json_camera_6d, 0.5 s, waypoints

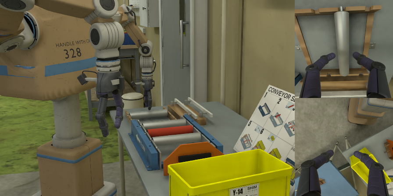R -93 75 1014, 3 97 25, 38 -24 90, 50, tips 0 -34 146, 0 33 146. L 4 41 2053, 3 97 24, -22 -23 95, 43, tips 0 30 146, 0 -29 146. Base. Camera 613, -3 -97 -24
{"right": {"position": [-0.093, 0.075, 1.014], "rotation": [-0.926, -0.065, 0.371, 0.375, -0.238, 0.896], "gripper": 0.050, "thumb": [0.000, -0.034, 0.146], "index": [0.000, 0.033, 0.146]}, "left": {"position": [0.004, 0.041, 2.053], "rotation": [-0.976, 0.082, -0.202, -0.215, -0.232, 0.949], "gripper": 0.043, "thumb": [0.000, 0.030, 0.146], "index": [0.000, -0.029, 0.146]}, "base": [0.000, 0.000, 0.000]}

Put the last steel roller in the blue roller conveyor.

{"right": {"position": [-0.093, 0.075, 1.014], "rotation": [-0.926, -0.066, 0.371, 0.375, -0.239, 0.896], "gripper": 0.050, "thumb": [0.000, -0.034, 0.146], "index": [0.000, 0.033, 0.146]}, "left": {"position": [0.005, 0.057, 2.057], "rotation": [-0.976, 0.081, -0.202, -0.215, -0.231, 0.949], "gripper": 0.043, "thumb": [0.000, 0.030, 0.146], "index": [0.000, -0.029, 0.146]}, "base": [0.000, 0.000, 0.000]}
